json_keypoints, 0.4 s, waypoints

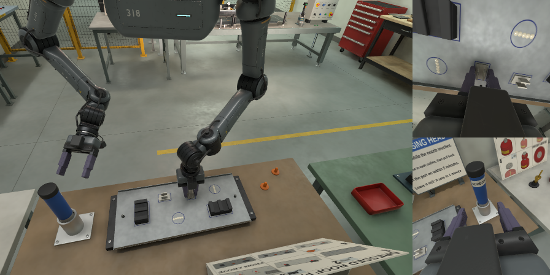R 283 -294 181, 89 -11 -45, -12 -99 0, 72. L 253 85 38, 0 0 -100, 21 -98 0, 28. Base. Camera 751 101 758, -75 5 -66, 2 100 5
{"right": {"points": [176.8, -280.8, 235.6, 288.6, -247.9, 181.4, 277.5, -339.5, 181.3]}, "left": {"points": [252.9, 85.2, 158.1, 257.7, 62.0, 38.0, 247.8, 108.9, 38.2]}, "base": [0.0, 0.0, 0.000]}

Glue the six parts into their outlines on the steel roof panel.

{"right": {"points": [176.5, -280.9, 235.5, 288.3, -247.9, 181.2, 277.2, -339.6, 181.2]}, "left": {"points": [252.6, 86.7, 190.6, 257.5, 63.4, 70.6, 247.5, 110.3, 70.6]}, "base": [-0.1, 0.0, 0.000]}
